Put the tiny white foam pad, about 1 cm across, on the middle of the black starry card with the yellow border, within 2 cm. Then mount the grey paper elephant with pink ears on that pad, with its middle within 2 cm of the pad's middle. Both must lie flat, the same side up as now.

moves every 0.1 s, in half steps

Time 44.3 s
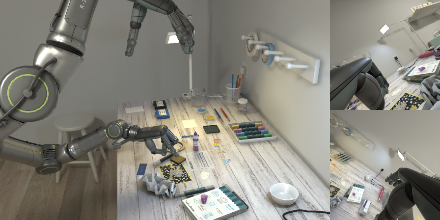C524 R494550455500600500599500513114t518487647i525624648m505625649r485625645l467623622e431558405 L501672533566571476431570515000t526446596i520438650m507448590r488452579l473454572e370684555

L494556500511494514500
L496566499513494516500
L499562499513494516500
L499550499510494513500
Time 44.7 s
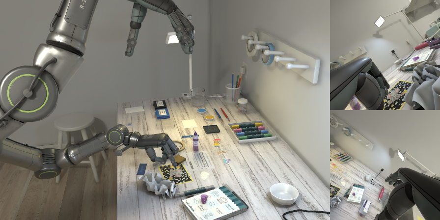C524 R494550455500600500599500513114t518487647i525624648m505625649r485625645l467623622e431558405 L500683534561578483424563517000t525448596i521443648m507448588r488452579l473454572e369688551

L497532497507496510500
L497516497
hold
hold
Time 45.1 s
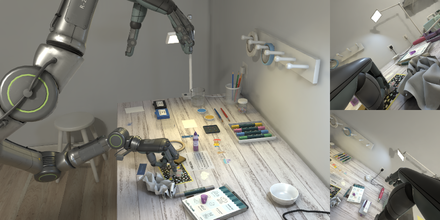C524 R494550455500600500599500513114t518487647i525624648m505625649r485625645l467623622e431558405 L500688534558581487421559518000t525448596i521443648m507448588r488452579l473454572e370690549

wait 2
L500498497
L499500499
L499502499
L499504499
L499504499
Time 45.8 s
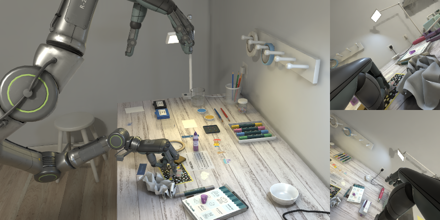C524 R494550455500600500599500513114t518487647i525624648m505625649r485625645l467623622e431558405 L500689534558581487421559518000t525448596i521443648m507448588r488452579l473454572e370690549

L497506497i500502499
L497506497
L499506499
L499496499i500501500
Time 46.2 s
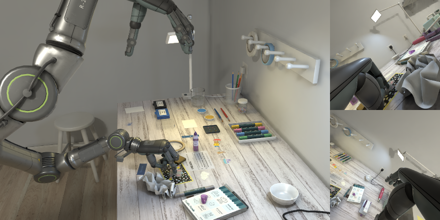C524 R494550455500600500599500513114t518487647i525624648m505625649r485625645l467623622e431558405 L500689534558580487422560518000t525448596i520443648m507448588r488452579l473454572e369690549

Li500502500
hold
Li500501500
hold
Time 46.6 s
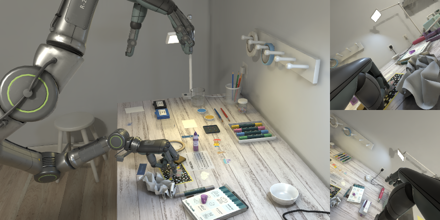C524 R494550455500600500599500513114t518487647i525624648m505625649r485625645l467623622e431558405 L500689534558581487421559518000t525448596i520443648m507448588r488452579l473454572e370690549

hold
hold
Li500499500
L499490499
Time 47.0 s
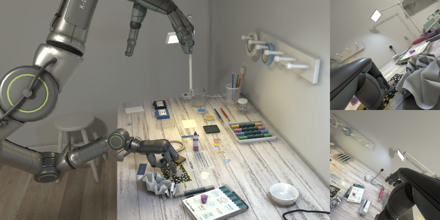C524 R494550455500600500599500513114t518487647i525624648m505625649r485625645l467623622e431558405 L500689534558581487421559518000t525448596i521444648m507448588r488452579l473454572e370690549

L499480499
L499466499i499497501
L499460496i499498501
L499466496
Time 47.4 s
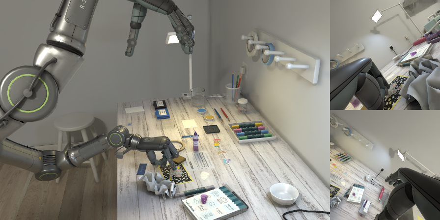C524 R494550455500600500599500513114t518487647i525624648m505625649r485625645l467623622e431558405 L500685534558581487421559518000t525448596i521444648m507448588r488452579l473454572e370688550

Li500499500
hold
hold
L492466497501500504500i500501500
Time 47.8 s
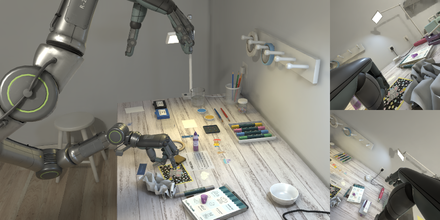C524 R494550455500600500599500513114t518487647i525624648m505625649r485625645l467623622e431558405 L500683534558581487421559518000t525448596i521444648m507448588r488452579l473454572e371688551

L483434494503500509500i500499500
L463404486504500513500i500500501
L445398478506500517500
L428402473504500518500
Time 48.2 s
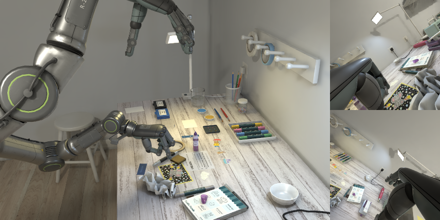C524 R494550455500600500599500513114t518487647i525624648m505625649r485625645l467623622e431558405 L496673532553584488418555519000t525448596i521444648m507448588r488452578l473454572e373680557

L420412473504500518500i500500501
L422428473503500517500i500502500
L434444476503502514500i500501500
L456466484501502510500i500499500
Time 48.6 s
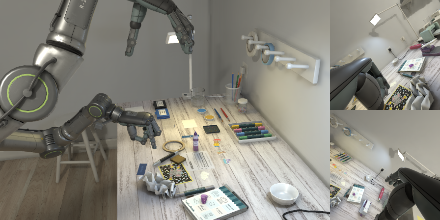C524 R494550455500600500599500513114t518487647i525624648m505625649r485625645l467623622e431558405 L481657528544589491413545520000t525448596i521444648m507448588r488452578l473454572e372670566

L477484491
Li500499500
hold
Li499498501
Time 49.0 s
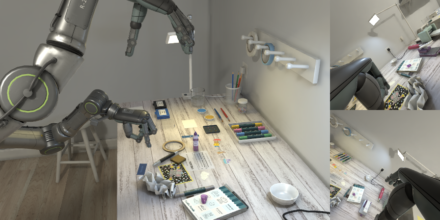C524 R494550455500600500599500513114t518487647i525624648m505625649r485625645l467623622e431558405 L478656527542590491412543520000t525448596i521446647m507448588r488452578l473454572e371668567

hold
hold
hold
Li500499500
hold
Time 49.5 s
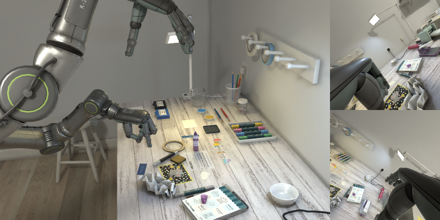C524 R494550455500600500599500513114t518487647i525624648m505625649r485625645l467623622e431558405 L478656527542590491412543520000t525448596i521444648m507448588r488452578l473454572e371668567

hold
Li500501500
Li500502500
Li500501500
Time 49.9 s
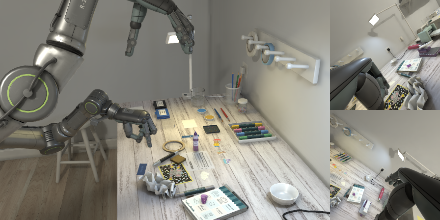C524 R494550455500600500599500513114t518487647i525624648m505625649r485625645l467623622e431558405 L478656527542590491412543520000t525448596i520443648m507448588r488452578l473454572e371668567

Li500499500
hold
hold
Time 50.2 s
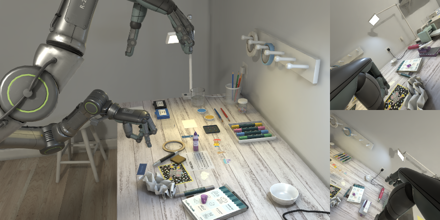C524 R494550455500600500599500513114t518487647i525624648m505625649r485625645l467623622e431558405 L478656527542590491412543520000t525448596i521445647m507448588r488452578l473454572e371668567

Li500498501
done
